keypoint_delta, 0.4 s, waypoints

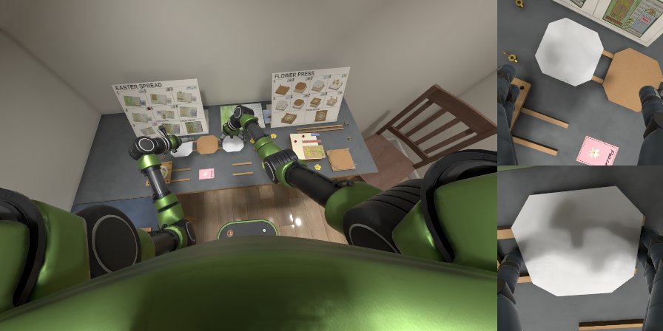R -92 836 531, 0 100 0, 99 0 11, 126, tips 0 -73 146, 12 72 147, -12 72 147. L -352 719 436, -13 88 46, 91 -8 41, 126, tips 0 75 145, 12 -74 147, -12 -74 147. Base. Camera 851, 0 91 41, 100 0 0

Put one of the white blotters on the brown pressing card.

R500501500521499502480500497t500510502i500491502m500491502 L500500500
